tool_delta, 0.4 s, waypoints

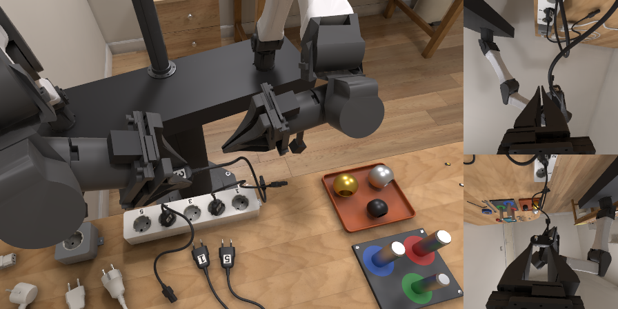R -81 350 205, 80 49 34, -27 -21 94, 28. L -13 386 277, -95 18 -25, 29 22 -93, 3. Camera 628, -2 83 56, 100 2 0

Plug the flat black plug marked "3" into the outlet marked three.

R500500500500500500490 L488530524501499501500
